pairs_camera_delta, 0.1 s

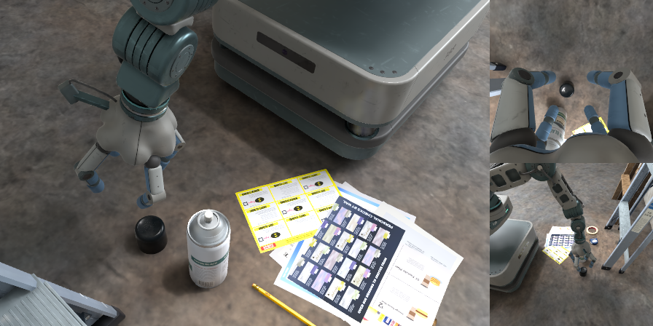R -179 16 692, -31 56 77, 79 -30 54, 81, tips 0 -50 157, 50 0 157, 0 50 157, -50 0 157. Camera 741, 7 -62 -79

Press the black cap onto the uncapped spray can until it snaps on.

position x=+4 y=+30 z=+24 rotation rx=-2.0 ry=+8.9 rz=+1.1 grip=+1 thumb thumb_x=+0 thumb_y=+0 thumb_z=+0 index index_x=+0 index_y=+0 index_z=+0 middle middle_x=+0 middle_y=+1 middle_z=+0 ring ring_x=-1 ring_y=+0 ring_z=+0
